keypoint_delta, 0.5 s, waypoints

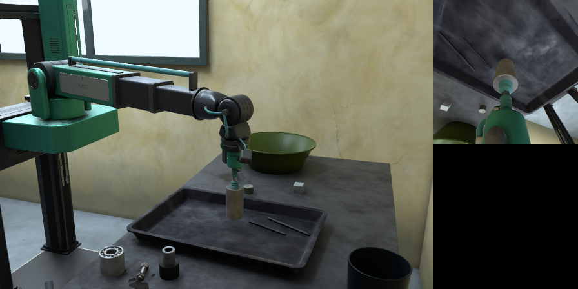R 44 388 969, 0 100 1, -90 0 -44, 0. Camera 508, 0 28 96, 100 0 0

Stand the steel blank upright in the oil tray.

R490534485500501499499501500
